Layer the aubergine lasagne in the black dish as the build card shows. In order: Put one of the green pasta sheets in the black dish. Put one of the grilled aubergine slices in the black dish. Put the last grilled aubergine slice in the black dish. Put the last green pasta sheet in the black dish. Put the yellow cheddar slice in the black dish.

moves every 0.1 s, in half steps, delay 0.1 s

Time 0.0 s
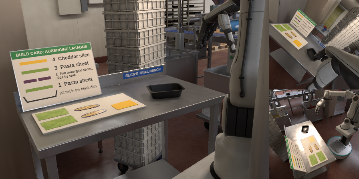C518 R581549529500600501436499577136t521485675i530648677m506649678r482650673l460647646e568487411

hold
Ri499500500m500497500
Ri497500500m500473498r500485502l500497502
Ri494500500m501438479r501441491l502469509
Ri493500499m502424446r502417458l509424494
Rm503446440r503431425l510415454
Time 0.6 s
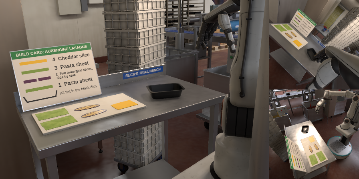C518 R581549529500600501436500577118t521484675i525648677m506599665r483606670l462625654e568487411

Rm502478458r502470436l506447436
Rl501487453
Rm500499491r501500492l500501479
Ri500501500m500500494r501500497l501501493
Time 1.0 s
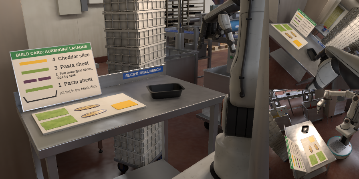C518 R581549529500600501436499577097t521484675i522643678m509562612r485557597l469554593e568487411

R488504497t500506501i500496500l501501495
R469510495t500511501i500490500
R445518494t500513501i500488500
R425526492502502500500t500513500i500489500
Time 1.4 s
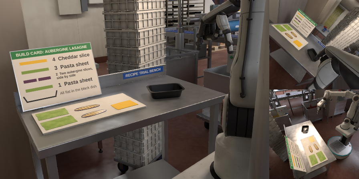C518 R577551529500600500436500577084t522493676i522635678m509562606r486557594l470556585e568487409

R411530491t500512500i500488500
R404534488t500512500i500488500
R402534488502502502500t500513500i500489500
R402534488t500512500i500488494
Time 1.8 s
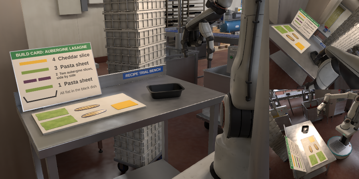C518 R560557527500600500437500577063t522507677i522621678m509562606r486557594l470556585e567488403

R402534488502502502500t500510499i499488488
R402534490502502502500t500509494i501488481
R402534490t500510486i502490485
R400536490502502504500t501508483i502492491
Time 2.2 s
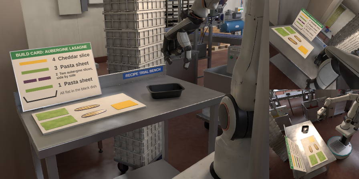C518 R538564525501600501438500579040t522521675i522604665m509562606r486557594l470556585e570488400

R402536490t500503491i501497497
R402534488502502502500t501505491i500497499
R402534488502502502500
R400534488502502504500i500499500
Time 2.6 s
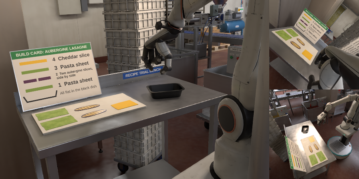C518 R517572523500600501439500580028t522530659i524597656m509562606r486557594l470556585e572488404

R402536490502502504500t501503499
R402534490
R400534490502502504500t500503500i500499500m500500499
R402534490t500504499i500497499m500500497r500500498l501500498
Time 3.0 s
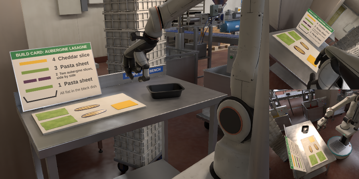C518 R495580521500600501441499580023t524535655i524596656m509562606r486557594l470556585e570487412

R402536490t500501500i500499500m500500499r500500499l501500500
R400534490502502504500t500501500i500501500m500500501
R400536488r500500501l500500501
R402534488
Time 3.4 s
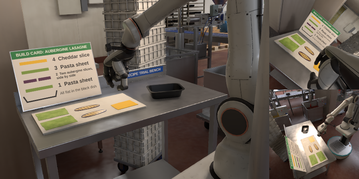C518 R473588519500600502442499581020t524537654i524595656m509562604r486557593l470556584e561488422

R404534490502502504500
R403534492
R402536490502502502500
R404534490502502502500
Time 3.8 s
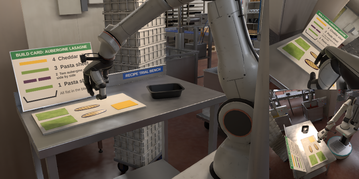C518 R451596517499600502443498582020t524538654i524596656m509562605r486557594l470556585e548492431

R402534490502502504500
R405534492
R415530493502502504500
R429524495
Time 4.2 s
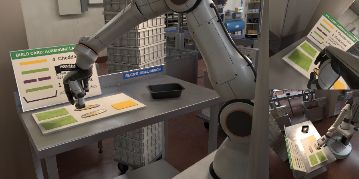C518 R430604515499600502444498583020t524538654i524596656m509562605r486557594l470556585e532499437

R443518496
R460514498
R478506498
R494500501
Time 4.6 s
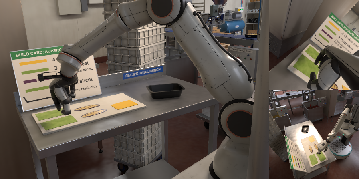C518 R416609514499600503444497583020t524538654i524596656m509562605r486557594l470556585e523505440

hold
hold
hold
hold
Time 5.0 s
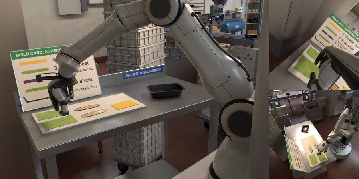C518 R415609514498600503445496583020t524538654i524596656m509562605r486557594l470556585e522506440

hold
R506496499
hold
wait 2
R502514500500502500500
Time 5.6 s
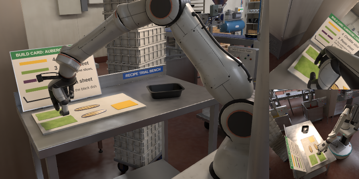C518 R416609514498600503445496583020t524538654i524596656m509562605r486557594l470556585e522505440

R502530498
R502542498
R502542498
R502536498
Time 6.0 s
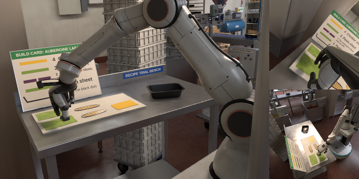C518 R415617514498600503445496584020t524538654i524596656m509562605r486557594l470556585e519508441

R502528498
R502520498
R502514498
R502506500
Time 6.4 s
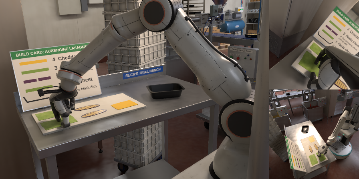C518 R415622513498600504445496584020t524538654i524596656m509562605r486557594l470556585e518509442

R502506500500502500500i500500501
hold
hold
R504504498t501503501i500498501
Rt501508501i501493501
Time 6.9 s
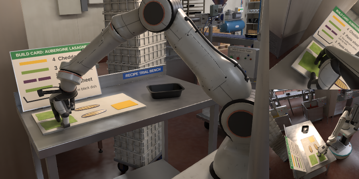C518 R415622513498600504446496584020t523537654i524596656m509562605r486557594l470556585e518510442

Rt501511501i501489501
Rt500509500i501488500
Rt500506500i499501500
Rt500505500
